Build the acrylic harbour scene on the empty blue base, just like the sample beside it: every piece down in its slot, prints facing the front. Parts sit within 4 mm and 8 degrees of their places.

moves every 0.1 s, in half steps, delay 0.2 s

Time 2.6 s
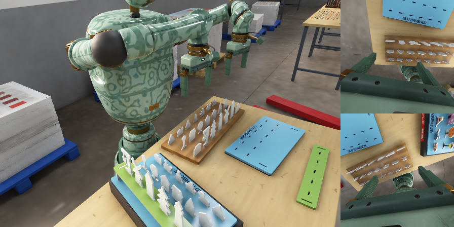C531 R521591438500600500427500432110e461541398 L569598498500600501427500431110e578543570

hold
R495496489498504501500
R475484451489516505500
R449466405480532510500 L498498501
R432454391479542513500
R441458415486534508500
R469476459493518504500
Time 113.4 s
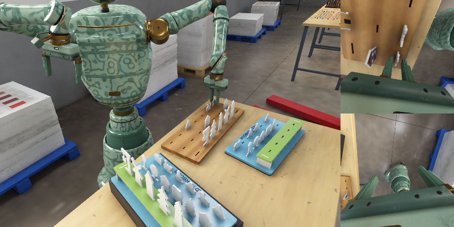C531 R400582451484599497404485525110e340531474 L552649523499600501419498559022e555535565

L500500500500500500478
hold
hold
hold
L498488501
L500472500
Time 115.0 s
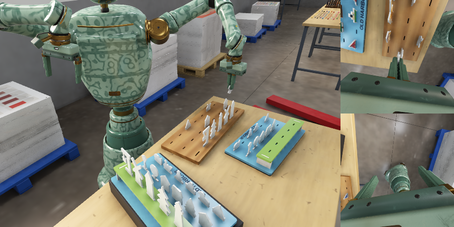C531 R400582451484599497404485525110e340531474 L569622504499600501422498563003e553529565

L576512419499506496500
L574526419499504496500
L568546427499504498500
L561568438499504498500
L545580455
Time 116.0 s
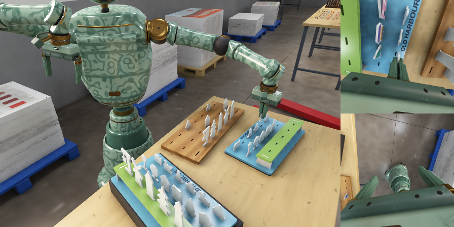C531 R400582450484599497404485525110e340531474 L598645474499600501428498569003e560578534

L500502500
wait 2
L500500500
L501504498
L503506497
L501508498
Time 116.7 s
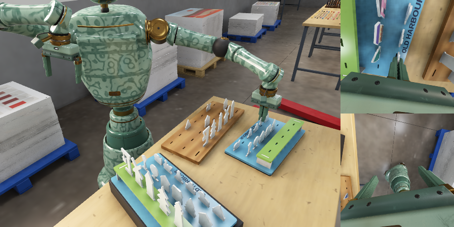C531 R400582451484599497404485525110e340531474 L598647473499600501428499569003e559580533

L500510500
L499512502
L501510502
L500506500500502500500
hold
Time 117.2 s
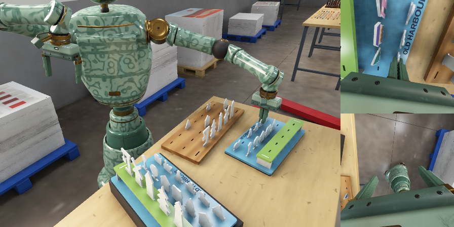C531 R400582451484599497404485525110e340531474 L598650473499600501427499569003e559582531

hold
L498502501500500500519
hold
L501498502
hold
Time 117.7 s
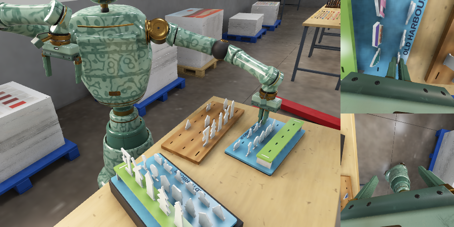C531 R400582451484599497404485525110e340531474 L598651473499600501428499570022e559582531

L500494500
L500482500
L498464501
L493444506500498500500
L486432510
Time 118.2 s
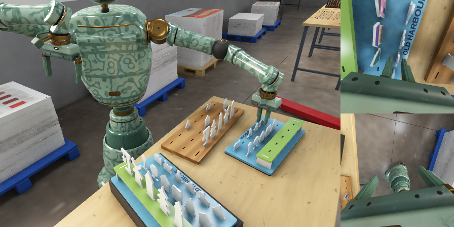C531 R400582450484599497404485525110e340531474 L598649473500600501428499569022e559582532

L469424522500498500500
L451426533500496500500
L434440545500496500500e504374561
L422458553499494502500
L415474559499494504500
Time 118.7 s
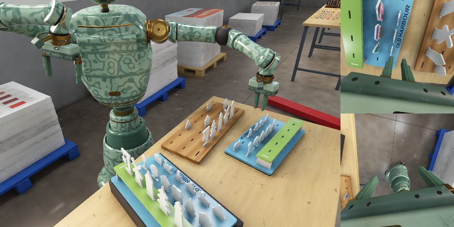C531 R400582450484599497404485525110e340531474 L592632477501600501426500568022e562564542

L413486559501494504500
L413494559501494504500
L413502559501494504500
L413508559501494504500
L413516557501494502500
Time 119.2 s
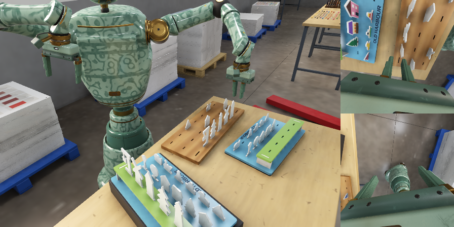C531 R400582451484599497404485525110e340531474 L570626492500600500423500564022e558537555

L417528556501494502500
L425540550
L446552537501496502500
L465556523
L483546511
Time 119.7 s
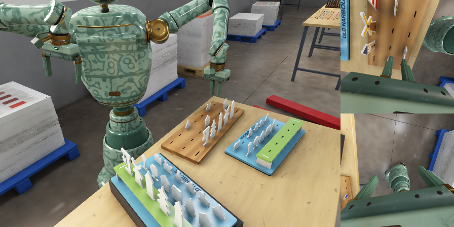C531 R400582451484599497404485525110e340531474 L548631506500600501420499560022e553528560

L493530504
L499514502
hold
hold
hold
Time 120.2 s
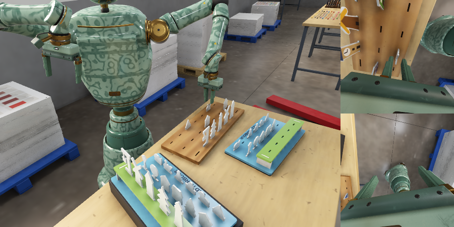C531 R400582451484599497404485525110e340531474 L543642510499600501419499559022e556533557

L500504500e504508505
L500524500
L498542501
L499536502
L501516502
hold
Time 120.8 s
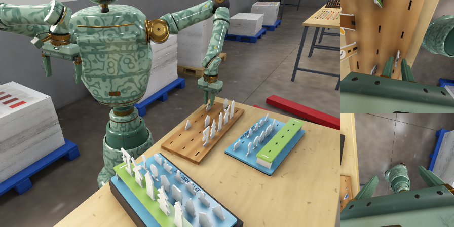C531 R400582451484599497404485525110e340531474 L543647510499600501419498559022e558538556

hold
L500500500500500500478
hold
hold
hold
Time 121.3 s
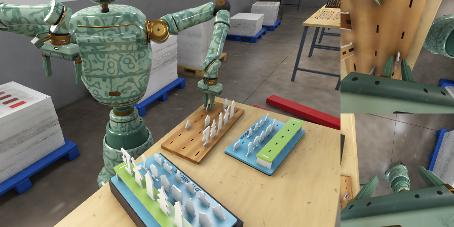C531 R400582451484599497404485525110e340531474 L543649510499600501419499559017e559539555

L500496500
L500482500
L500466500
L501446496
L505432488
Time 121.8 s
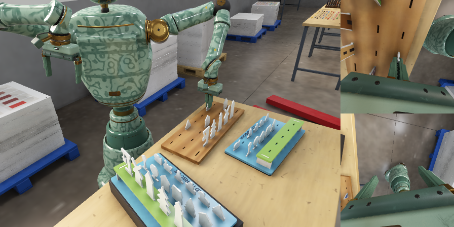C531 R400582450484599497404485525110e340531474 L543648510499600501419498559003e558538555

L512424469501502502500
L520424448501504502500e492484507
L529436429500504500500e505508490
L534454417500504500500
L538470409500504500500
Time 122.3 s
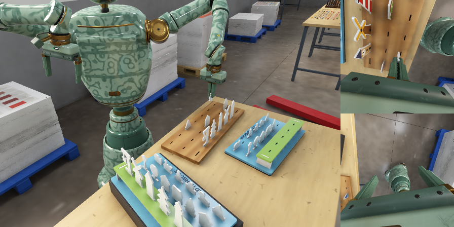C531 R400582451484599497404485525110e340531474 L546630503499600501420498560003e554529559

L539482407498506501500
L537490406498506499500
L534496411499506498500e527626452
Re500500500 L533504423e518684455
L533510436e496690445
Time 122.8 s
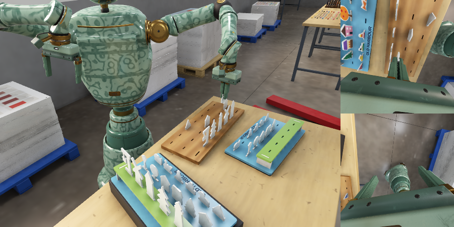C531 R400582451484599497404485525110e340531474 L556622479498600501423498564003e560543547

L527512438499502498500e478640434
L527522429499504496500e467594418
L530532418499504496500e459572404
L530550420499504498500
L527566429499504496500
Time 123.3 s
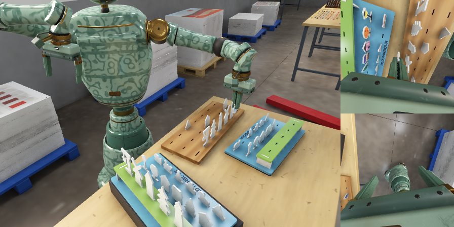C531 R400582451484599497404485525110e340531474 L564624460498600501425498566003e559582531

L519572451499504496500
L508570472
L504558486497502497500
L503542495
L500522500
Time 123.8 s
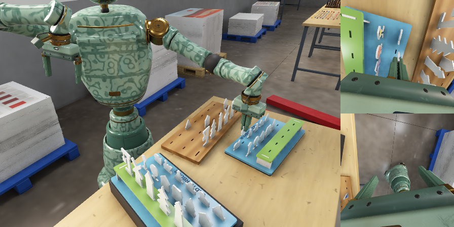C531 R400582450484599497404485525110e340531474 L570641444498600501427497569003e547594511

L498508501
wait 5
L498498501
hold
hold
hold
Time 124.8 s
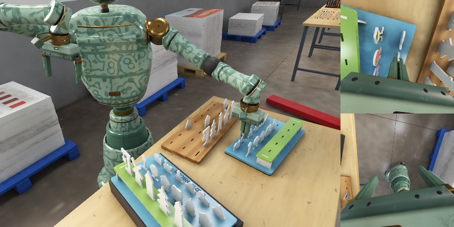C531 R400582450484599497404485525110e340531474 L570647444499600500428499569003e546596511

L501500502
L501504502
L501508502
L500510500
L500510500
L500510500
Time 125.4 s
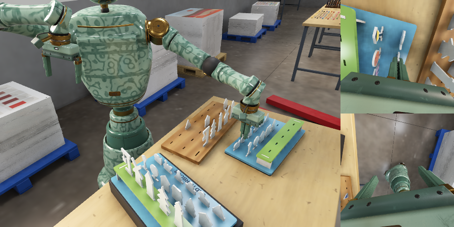C531 R400582451484599497404485525110e340531474 L570649444499600500428499569003e546596511

L501508502
hold
hold
L500500500500500500519
hold
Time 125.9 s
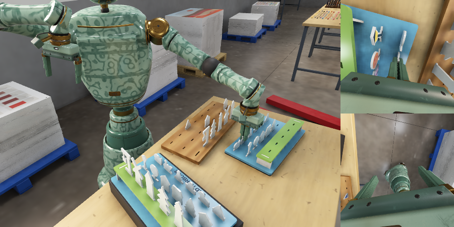C531 R400582451484599497404485525110e340531474 L570651444499600500428499569003e545597511

hold
hold
L499498502
L499486502
L501470502
L500448506
